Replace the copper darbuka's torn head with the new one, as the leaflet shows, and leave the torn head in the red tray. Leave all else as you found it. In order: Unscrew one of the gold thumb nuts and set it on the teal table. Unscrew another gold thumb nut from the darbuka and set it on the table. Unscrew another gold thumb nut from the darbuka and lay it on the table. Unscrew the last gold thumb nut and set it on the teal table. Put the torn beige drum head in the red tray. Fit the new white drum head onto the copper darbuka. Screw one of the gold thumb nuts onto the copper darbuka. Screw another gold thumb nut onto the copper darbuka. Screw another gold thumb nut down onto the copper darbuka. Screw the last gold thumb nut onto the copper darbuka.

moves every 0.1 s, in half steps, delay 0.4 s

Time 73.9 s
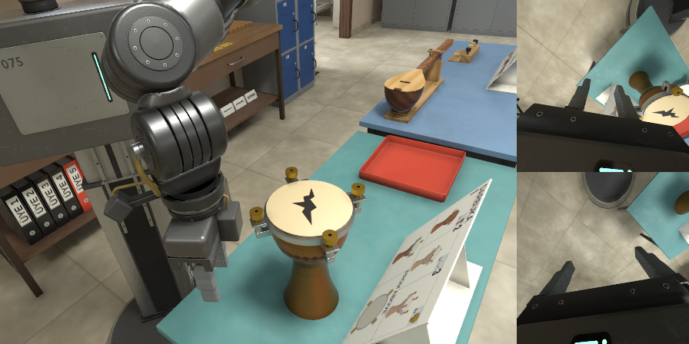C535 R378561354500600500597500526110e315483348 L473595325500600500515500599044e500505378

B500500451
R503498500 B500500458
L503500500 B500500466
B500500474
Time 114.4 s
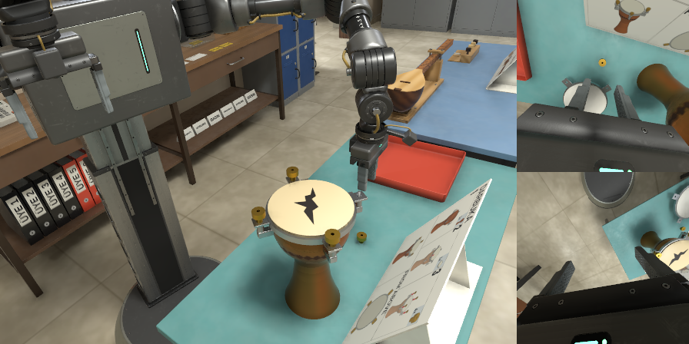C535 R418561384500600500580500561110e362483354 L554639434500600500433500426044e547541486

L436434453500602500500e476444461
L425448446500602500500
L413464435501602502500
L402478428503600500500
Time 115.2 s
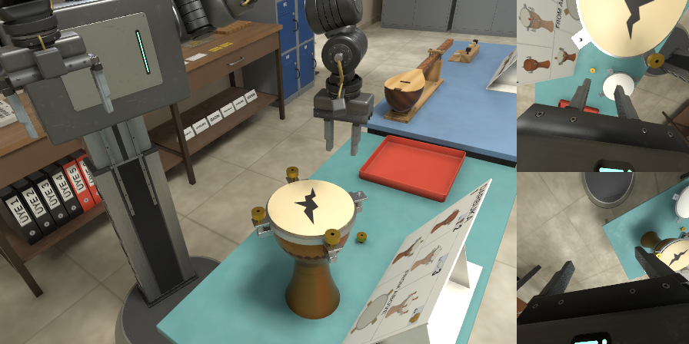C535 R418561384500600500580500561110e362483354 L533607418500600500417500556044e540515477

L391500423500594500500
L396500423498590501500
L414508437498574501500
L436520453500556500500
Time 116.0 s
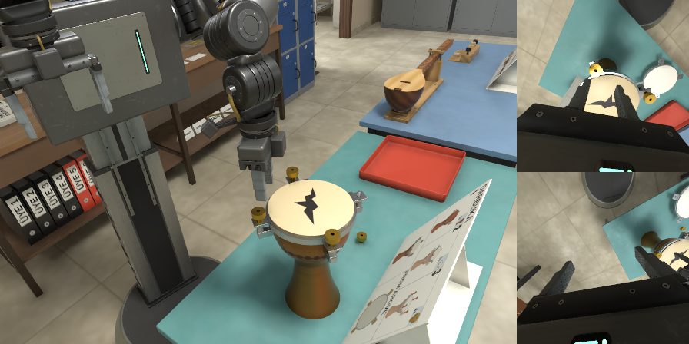C535 R417561384500600500580500561110e362483354 L491608388501600500529500596044e515509440

hold
hold
hold
hold
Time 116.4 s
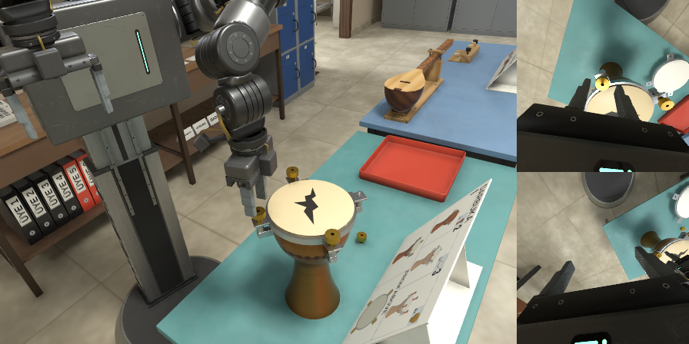C535 R418561384500600500580500561110e362483354 L488614386500600500538500592044e511513435

L504512499
L506526498
L503534498
L502530499500500500477
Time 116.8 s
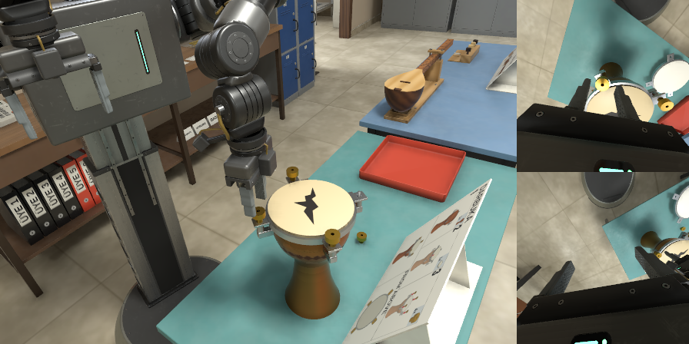C535 R417561384500600500580500561110e362483354 L488614386500600500538500593044e511513435

L500518500
hold
hold
hold
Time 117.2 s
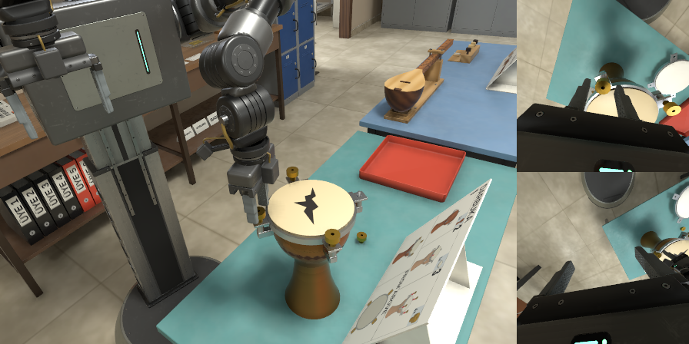C535 R418561384500600500580500561110e362483354 L489618386500600500538500593044e512516434

hold
L498500501500492500493
L498500501500452500504
L498500501500406500500
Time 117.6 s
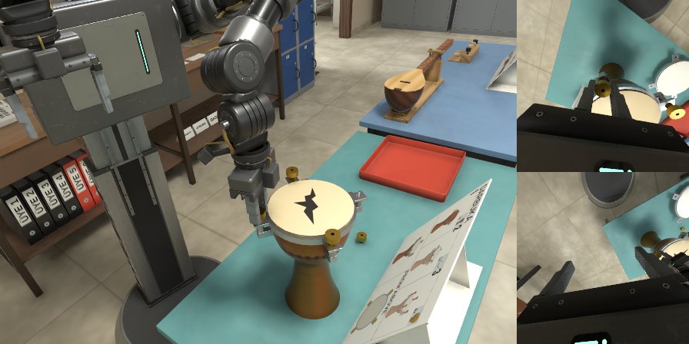C535 R418561384500600500580500561110e362483354 L489620386500600500538500593027e512518433

L498500501500378500500
L498500501500374500500e512522503
L498500501500374500500
L500500500498372501500
L500500500498372501500
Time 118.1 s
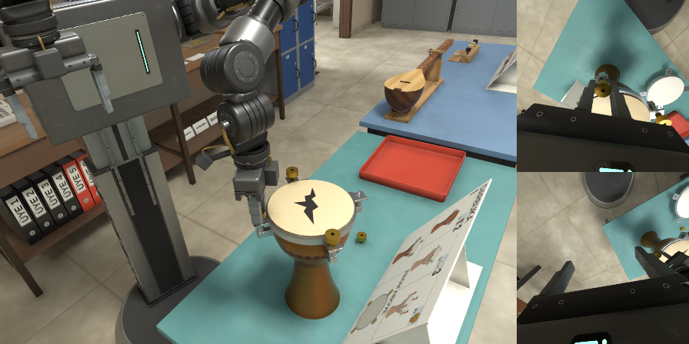C535 R418561384500600500580500561110e362483354 L489620386500600500518500598027e513520433

L500500500500374500500
L500500500500374500500e503506500
L500500500500374500500
L500500500500372500500e500498500
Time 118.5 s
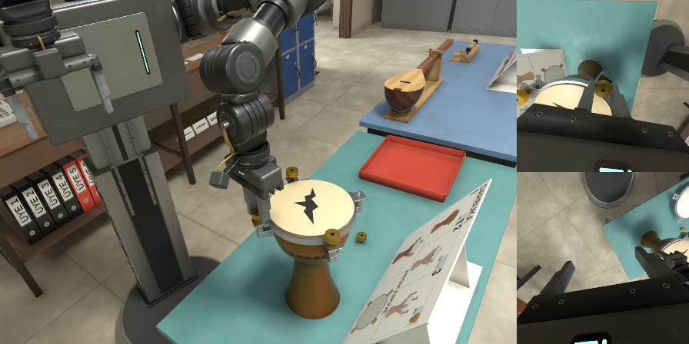C535 R418561384500600500580500561110e362483354 L489620386500600500427500569027e516525434

L500500500500374500500e501498502
L500500500500374500500e500500500
L500500500500374500500e501498502
L501500502500372500500
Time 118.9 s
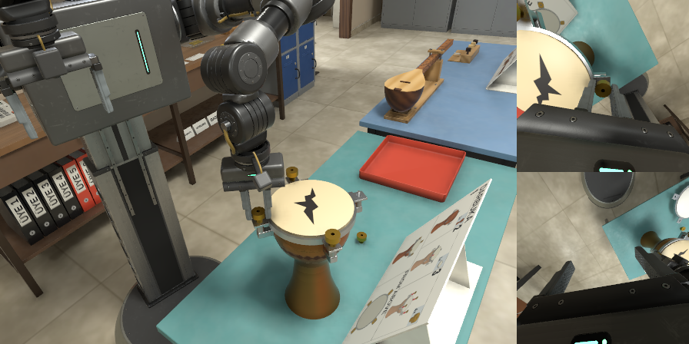C535 R418561384500600500580500561110e362483354 L488620386500600500401500488027e517528434

L501500502500374500500e501498502
L501500502500374500500e501498502
L501500502500374500500e497494500
L501500502500374500500e501500502
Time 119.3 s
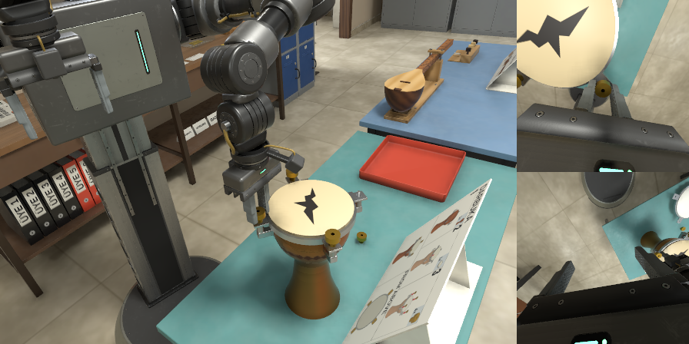C535 R418561384500600500580500561110e362483354 L488620386500600500438500421027e517528434

L501500502500374500500e501498502
L501500502500374500500e501498502
L501500502500374500500e500500500
L501500502500374500500e500500500
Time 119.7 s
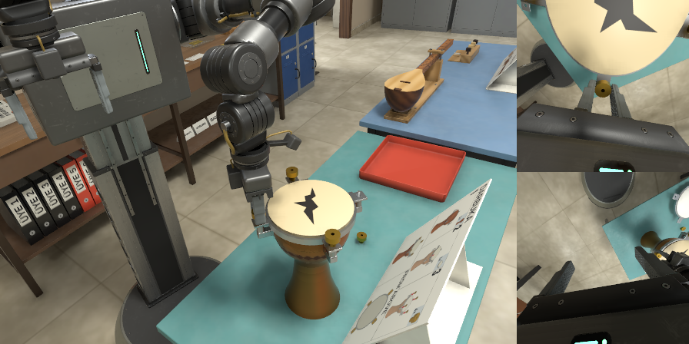C535 R417561384500600500580500561110e362483354 L488620385500600500532500405027e517528434

L501500502500382500510
L501500502500424500508e504506502
L501500502500468500500
L501500502500494500500
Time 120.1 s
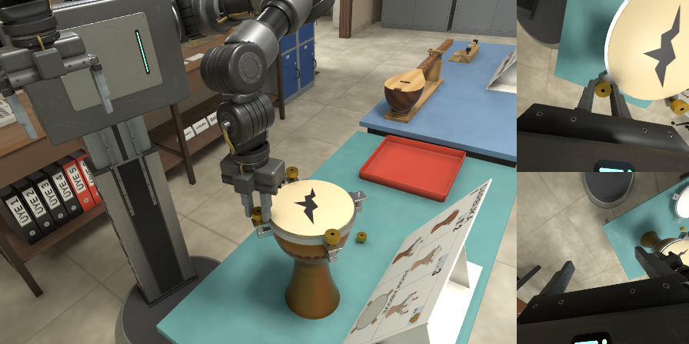C535 R418561384500600500580500561110e362483354 L488620385500600500593500465027e517528434

L498500501500508500500
L498500501500550500500
L499500498500594500500e492478499
L499498498500620500500
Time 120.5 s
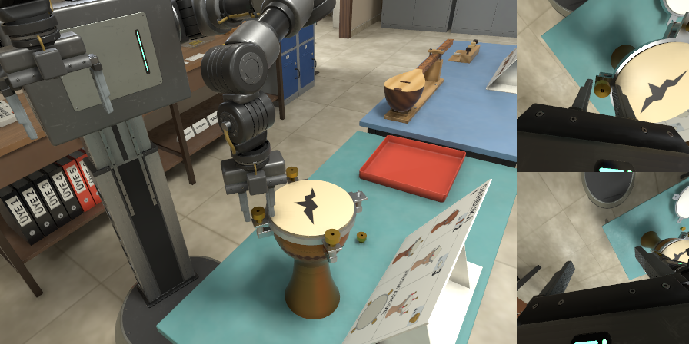C535 R418561384500600500580500561110e362483354 L489620386500600500598500520035e518529435

L500498500500626500500
L498500501500626500500e489474498
L500500500500626500500
L500498500500626500500
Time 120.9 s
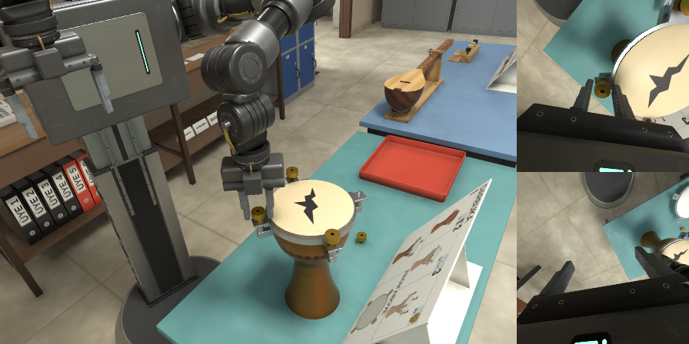C535 R418561384500600500580500561110e362483354 L489620386500600500599500489035e517527434

L501498502500626500500e486472498
L501500502500624500500
L500500500500624500500
L500500500500626500500e492488499
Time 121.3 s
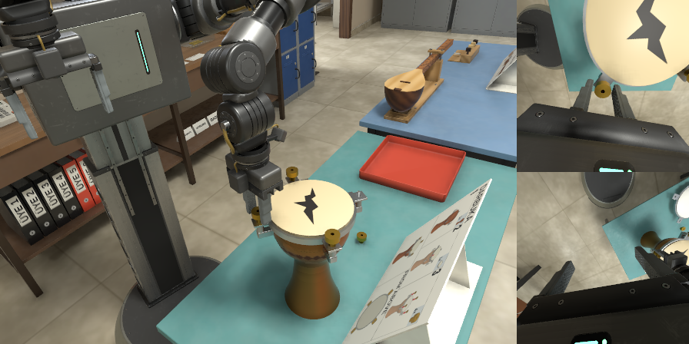C535 R418561384500600500580500561110e362483354 L488620386500600500563500422035e514522434

L500498500500626500500
L500500500500628500500e498496501
L500500500500626500500e501500502
L500500500500626500500e504504502
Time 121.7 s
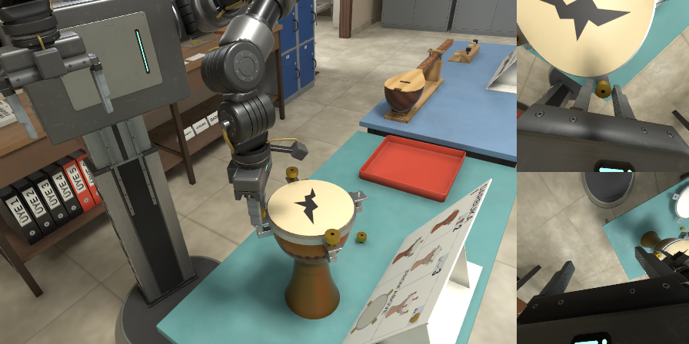C535 R418561384500600500580500561110e362483354 L489620386500600500480500402035e511517433

L500500500500626500500
L500500500500626500500e501498502
L500500500500626500500e507506502
L500500500500626500500
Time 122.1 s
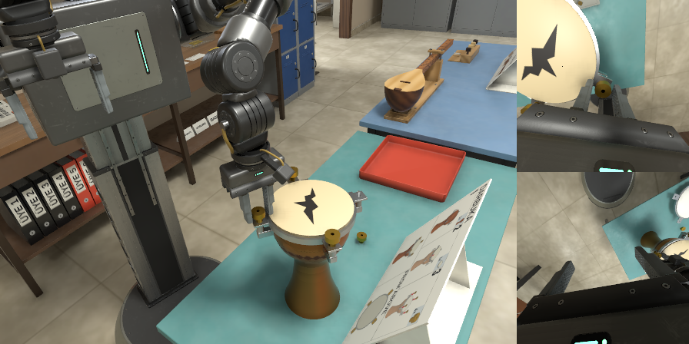C535 R418561384500600500580500561110e362483354 L489620386500600501411500454035e510516433

L500500500500626500500e500500500
L498498501500626500500
L500500500500626500500e507506502
L500500500500628500500
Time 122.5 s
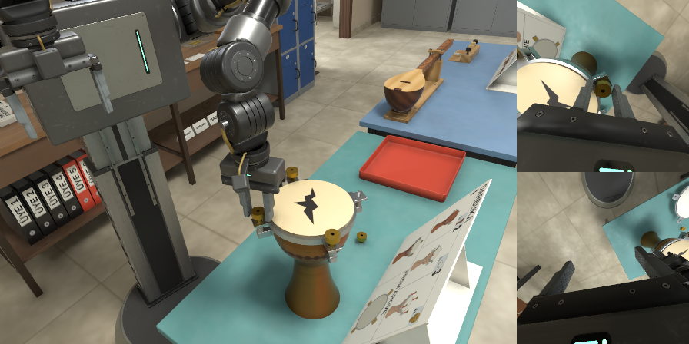C535 R417561384500600500580500561110e362483354 L489620386500600500413500549035e511516433

L501500502500618500500
L500498500500578500500
L500498500500532500500
L500500500
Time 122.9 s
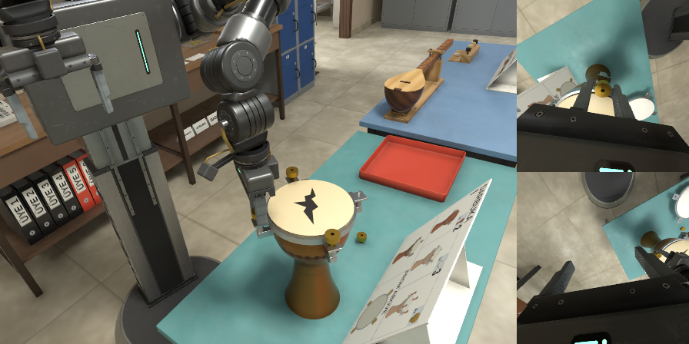C535 R418561384500600500580500561110e362483354 L488620386500600500483500598035e510515433

hold
hold
L500500500500498500486
hold
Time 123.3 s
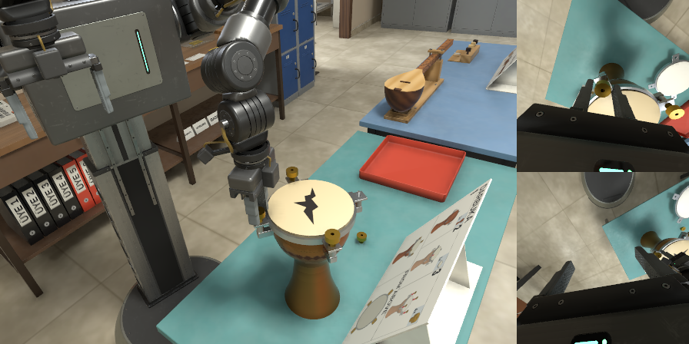C535 R418561384500600500580500561110e362483354 L489620386500600500538500592035e509514433

hold
hold
hold
hold
L500500500500474500495
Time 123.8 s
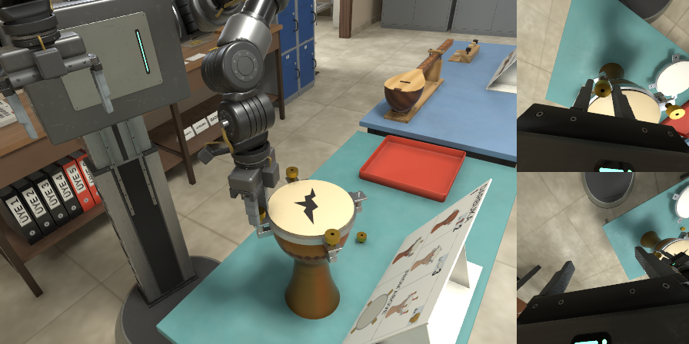C535 R418561384500600500580500561110e362483354 L489620386500600500538500593034e509514433

L500500500500428500500
L500500500500390500500
L500500500500376500500
L500500500500374500500
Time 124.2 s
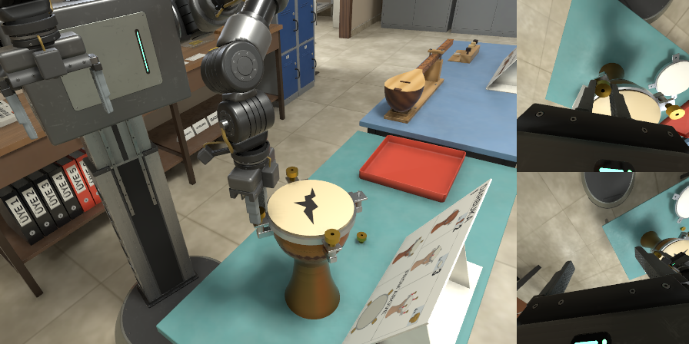C535 R418561384500600500580500561110e362483354 L489620386500600500537500593026e509514433

L500500500500372500500
L500500500498374501500
L500500500498374501500
L500500500498374501500e512524503
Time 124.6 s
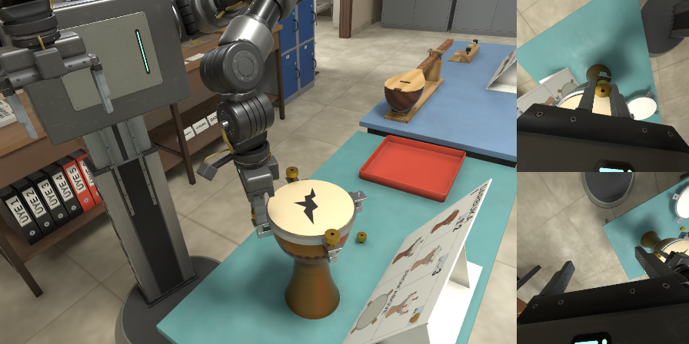C535 R418561384500600500580500561110e362483354 L489620386501600500464500593025e512518433

L500500500500372500500
L500500500500376500500
L501500502500374500500e504508502
L501500502500374500500e501498502
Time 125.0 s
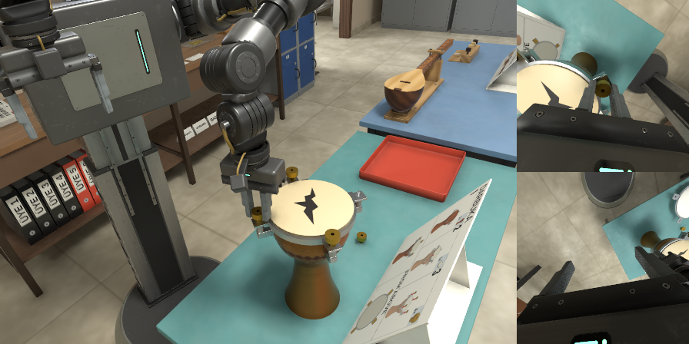C535 R418561384500600500580500561110e362483354 L488620386500600500405500531025e515524434

L501500502500374500500e501500502
L501500502500374500500e501498502
L501500502500374500500
L501500502500376500500e501498502
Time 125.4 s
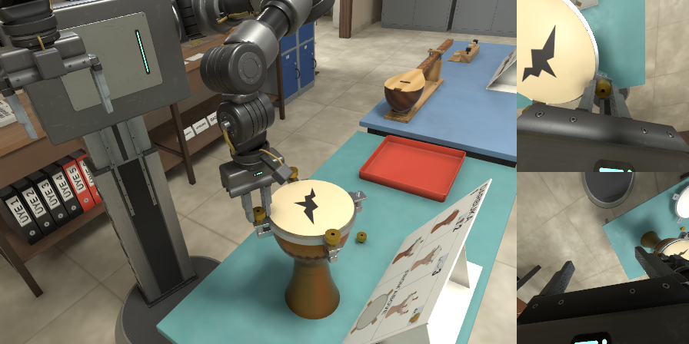C535 R418561384500600500580500561110e362483354 L488620386500600500416500446025e517528434

L501500502500374500500
L501500502500374500500e502496503
L501500502500374500500e501498502
L501500502500374500500e497490500
